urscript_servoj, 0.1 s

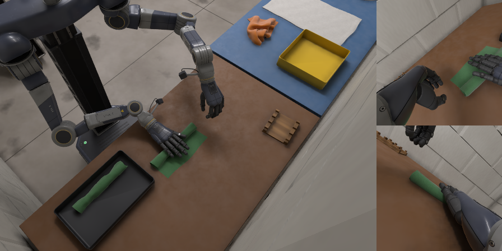R joints 5 41 -76 78 -24 -63 80, 581 74 822, 50 9 -86, 86 5 50, 28, tips 56 105 72, 27 143 97, 5 153 102, -18 143 100, -40 121 87. L joints 52 74 -71 82 69 -66 18, 604 237 954, 0 -17 -99, -98 18 -3, 24, tips 15 -27 124, 21 -66 125, 4 -66 125, -12 -67 122, -27 -69 110. Torso joints 533. Base. Camera 1012 -249 1910, -37 35 -86, 68 73 0
servoj([0.0899, 0.7215, -1.3192, 1.3693, -0.4246, -1.0953, 1.3991]) # right
rq_move(180) # right
set_thumb([0.056, 0.105, 0.072]) # right
set_index([0.027, 0.143, 0.097]) # right
set_middle([0.005, 0.153, 0.102]) # right
set_ring([-0.018, 0.143, 0.100]) # right
set_little([-0.040, 0.121, 0.087]) # right
servoj([0.9020, 1.2962, -1.2432, 1.4391, 1.2058, -1.1548, 0.3223]) # left
rq_move(191) # left
set_thumb([0.015, -0.027, 0.124]) # left
set_index([0.021, -0.066, 0.125]) # left
set_middle([0.004, -0.066, 0.125]) # left
set_ring([-0.012, -0.067, 0.122]) # left
set_little([-0.027, -0.069, 0.110]) # left
set_torso([0.533])
set_base([0.000, 0.000, 0.0000])

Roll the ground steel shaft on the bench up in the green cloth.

servoj([0.0522, 0.7605, -1.2850, 1.2759, -0.3971, -1.0379, 1.4095]) # right
rq_move(174) # right
set_thumb([0.057, 0.103, 0.076]) # right
set_ring([-0.018, 0.145, 0.098]) # right
set_little([-0.040, 0.120, 0.089]) # right
servoj([0.8998, 1.2967, -1.2425, 1.4339, 1.2077, -1.1544, 0.3193]) # left
set_middle([0.004, -0.067, 0.126]) # left
set_ring([-0.012, -0.066, 0.122]) # left
set_base([0.000, 0.000, 0.0004])
